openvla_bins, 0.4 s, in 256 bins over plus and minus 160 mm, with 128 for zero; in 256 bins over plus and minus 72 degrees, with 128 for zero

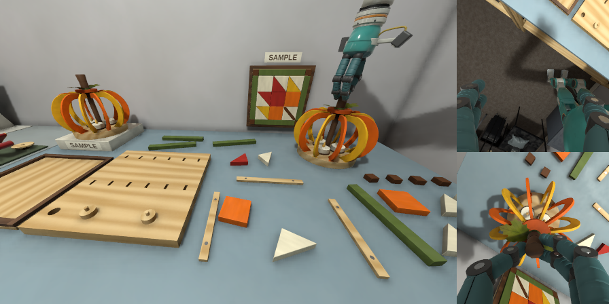R 325 -163 427, 0 88 48, -81 28 -51, 13, tips 0 -16 145, 12 16 146, -12 13 146. L -417 -34 -105, 0 88 48, 90 -21 38, 126, tips 0 75 145, 12 -74 147, -12 -74 147. Base. Head -25 29. Camera 236, 0 -88 -48

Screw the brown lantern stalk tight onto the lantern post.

129 129 128 128 182 157 0 128 133 124 128 124 125 128 125 126 128 128 128 128 128 128 255 128 128 128 128 128 128 128 128 128 128 128 128 128 128
